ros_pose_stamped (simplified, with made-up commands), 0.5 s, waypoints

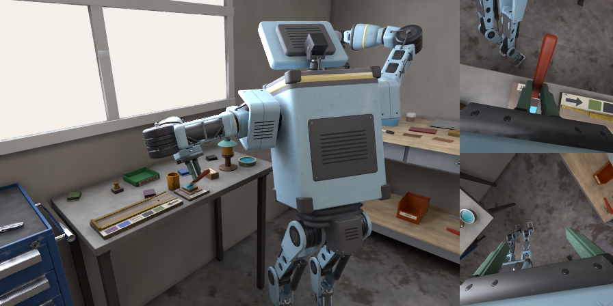R 397 -312 416, 0 0 -100, 0 -100 0, 110. L 172 446 95, -42 -25 -87, -50 87 -1, 17. Base. Camera -920 588 584, 91 -24 -34, -26 -97 -3
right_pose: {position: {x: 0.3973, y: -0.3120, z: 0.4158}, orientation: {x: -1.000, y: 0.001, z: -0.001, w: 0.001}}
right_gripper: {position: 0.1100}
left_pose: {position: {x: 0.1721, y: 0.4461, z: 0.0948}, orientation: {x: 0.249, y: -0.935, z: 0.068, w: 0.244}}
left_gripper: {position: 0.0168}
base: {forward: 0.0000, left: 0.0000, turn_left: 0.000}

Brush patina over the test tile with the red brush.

right_pose: {position: {x: 0.3976, y: -0.3119, z: 0.4157}, orientation: {x: -1.000, y: 0.001, z: -0.001, w: 0.000}}
left_pose: {position: {x: 0.1758, y: 0.4571, z: 0.0940}, orientation: {x: 0.249, y: -0.934, z: 0.069, w: 0.249}}
left_gripper: {position: 0.0078}
